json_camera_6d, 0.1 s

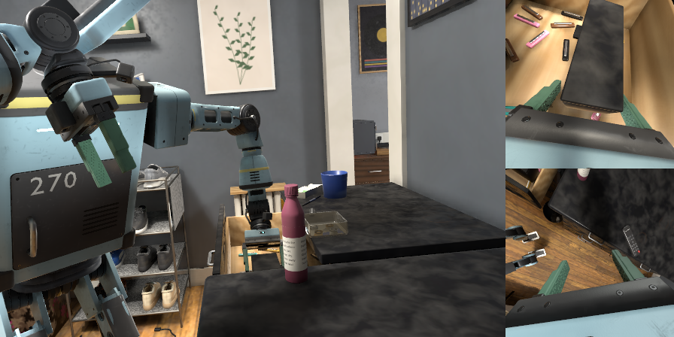R -204 4 562, 43 90 6, 65 -26 -71, 80. L 39 304 1184, 9 78 -61, -100 7 -5, 102. Camera 1178, -7 -99 -15
{"right": {"position": [-0.204, 0.004, 0.562], "rotation": [0.628, -0.343, 0.699, 0.649, -0.265, -0.713], "gripper": 0.080}, "left": {"position": [0.039, 0.304, 1.184], "rotation": [-0.009, -0.616, -0.788, -0.996, 0.073, -0.046], "gripper": 0.102}}

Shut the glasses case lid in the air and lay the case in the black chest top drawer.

{"right": {"position": [-0.204, 0.004, 0.562], "rotation": [0.628, -0.344, 0.698, 0.649, -0.265, -0.713], "gripper": 0.080}, "left": {"position": [0.036, 0.272, 1.189], "rotation": [-0.009, -0.615, -0.788, -0.996, 0.072, -0.045], "gripper": 0.102}}
